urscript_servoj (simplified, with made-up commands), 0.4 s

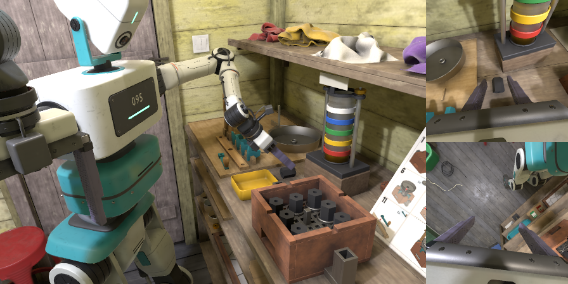R joints 43 112 -9 125 -55 108 -129, 240 -400 1137, 0 0 -100, 34 94 0, 128. L joints 101 60 -126 129 35 -79 -66, 478 340 903, 57 34 -74, 51 -86 0, 58. Torso joints 376. Base. Camera 557 -632 1403, -30 87 -40, 95 30 -7
right: servoj([0.7455, 1.9463, -0.1638, 2.1861, -0.9634, 1.8764, -2.2563])
right: rq_move(0)
left: servoj([1.7559, 1.0470, -2.1912, 2.2494, 0.6140, -1.3845, -1.1522])
left: rq_move(139)
set_torso([0.376])
set_base([0.000, 0.000, 0.0000])

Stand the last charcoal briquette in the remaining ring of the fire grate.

right: servoj([0.7447, 1.9457, -0.1619, 2.1844, -0.9630, 1.8781, -2.2567])
left: servoj([1.6314, 1.0300, -2.1581, 2.2082, 0.5277, -1.3796, -1.1213])
set_base([0.000, 0.000, 0.0003])
